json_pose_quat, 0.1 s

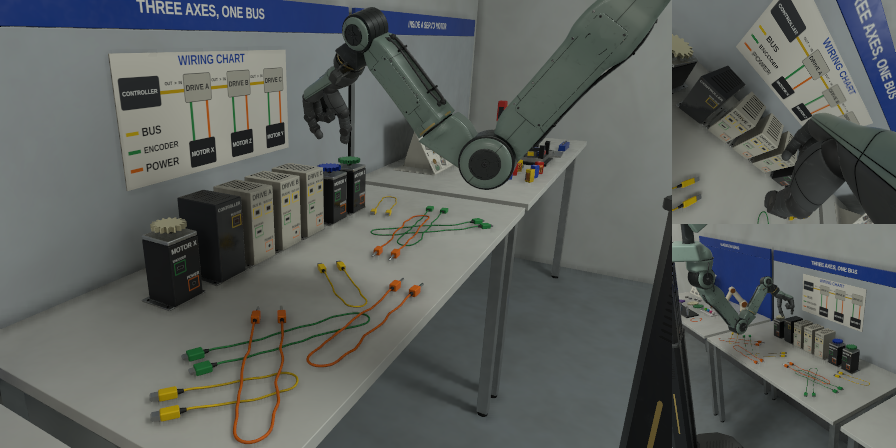R 597 305 324, 15 -27 -95, 92 40 4, 35, tips 20 17 149, 20 90 150, 8 53 90, -13 48 80. Base. Camera -474 861 521, 83 -44 -32, -47 -88 0
{"arm": {"position": [0.597, 0.305, 0.324], "rotation": [0.141, 0.545, 0.824, -0.071], "gripper": 0.035, "thumb": [0.020, 0.017, 0.149], "index": [0.020, 0.090, 0.150], "middle": [0.008, 0.053, 0.090], "ring": [-0.013, 0.048, 0.080]}, "base": [0.000, 0.000, 0.000]}

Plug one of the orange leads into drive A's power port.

{"arm": {"position": [0.566, 0.342, 0.286], "rotation": [0.188, 0.488, 0.848, -0.084], "gripper": 0.022, "thumb": [0.020, 0.027, 0.149], "index": [0.020, 0.080, 0.150], "middle": [0.008, 0.053, 0.089]}}
